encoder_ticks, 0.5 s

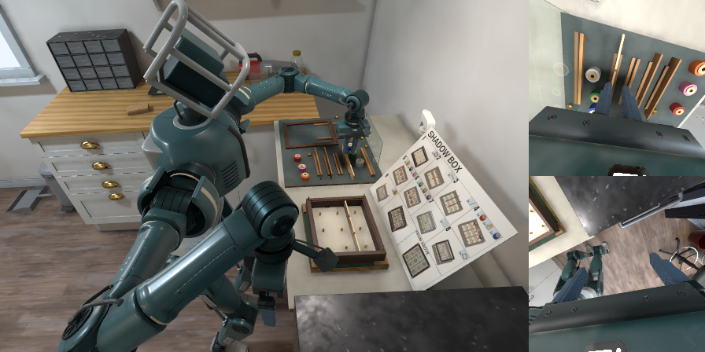R joints 169 80 -133 117 -63 115 -142, 298 -380 309, 0 1 -100, 0 -100 -1, 110. L joints 82 61 -82 96 -93 92 -44, 474 332 94, 0 0 -100, -98 -19 0, 19. Torso joints 439. Base. Camera 355 -660 834, -16 73 -67, 98 17 -5
3967,2955,532,3374,1335,3359,432,110,2985,2738,1115,3142,987,3092,1553,19,439,0,0,2048

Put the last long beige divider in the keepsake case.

3967,2955,532,3373,1335,3359,432,110,2960,2747,1107,3116,970,3061,1518,19,439,0,0,2048
